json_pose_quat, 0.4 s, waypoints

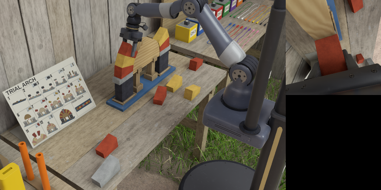R 657 79 288, 0 30 -95, -100 0 1, 50. Base. Camera -348 1350 1197, 47 -66 -59, -81 -59 1
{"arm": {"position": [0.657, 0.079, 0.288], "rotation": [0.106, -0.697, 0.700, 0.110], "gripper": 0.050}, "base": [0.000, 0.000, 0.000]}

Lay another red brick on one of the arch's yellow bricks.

{"arm": {"position": [0.656, 0.077, 0.290], "rotation": [0.106, -0.698, 0.700, 0.106], "gripper": 0.041}}
